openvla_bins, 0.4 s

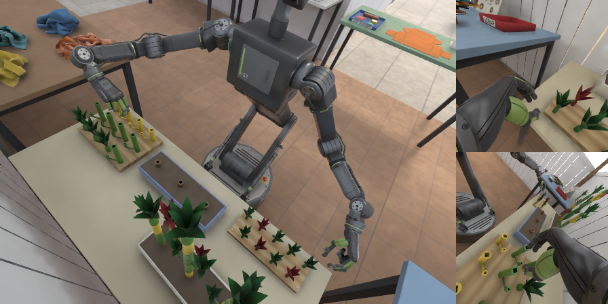R -449 -173 921, -8 67 73, 84 45 -31, 37, tips 15 21 124, 24 72 125, 6 73 125, -10 40 66, -21 39 60. L 364 390 805, -76 56 32, -33 -77 55, 21, tips 16 -30 123, 23 -65 124, 6 -66 124, -10 -40 64, -21 -39 58. Base. Camera 872, 13 -60 -79

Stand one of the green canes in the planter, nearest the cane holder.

117 153 147 143 107 114 98 128 128 128 128 128 128 128 128 128 128 128 128 128 128 128 120 135 132 128 128 128 73 128 128 128 128 128 128 128 128 128 128 128 128 128 128 128 128 128 128
